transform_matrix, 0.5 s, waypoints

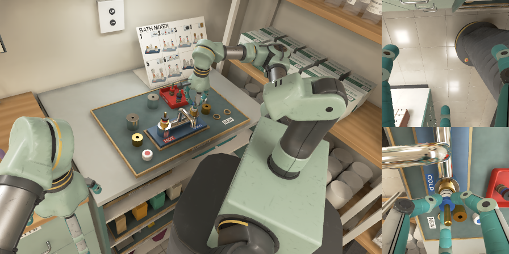R 364 -413 136, -1 0 -100, 46 -89 0, 18, tips 0 -14 146, 15 9 146, -17 10 146. L 379 247 271, 0 0 -100, 0 -100 0, 142, tips 0 82 147, 71 -41 147, -71 -41 147. Base. Camera 115 401 818, 21 -69 -69, -90 -42 14
right matrix: 0.887 0.462 -0.006 0.364 0.462 -0.887 0.001 -0.413 -0.004 -0.003 -1.000 0.136; gripper: 0.018; thumb: 0.000 -0.014 0.146; index: 0.015 0.009 0.146; middle: -0.017 0.010 0.146
left matrix: 1.000 0.000 -0.001 0.379 0.000 -1.000 0.000 0.247 -0.001 0.000 -1.000 0.271; gripper: 0.142; thumb: 0.000 0.082 0.147; index: 0.071 -0.041 0.147; middle: -0.071 -0.041 0.147
base: 0.000 0.000 0.000

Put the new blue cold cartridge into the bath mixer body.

right matrix: 0.887 0.463 -0.005 0.364 0.463 -0.887 0.001 -0.413 -0.004 -0.003 -1.000 0.122; gripper: 0.003; thumb: 0.000 0.005 0.135; index: -0.012 -0.005 0.128; middle: 0.010 -0.004 0.129
left matrix: 1.000 0.000 0.000 0.379 0.000 -1.000 0.000 0.246 0.000 0.000 -1.000 0.271
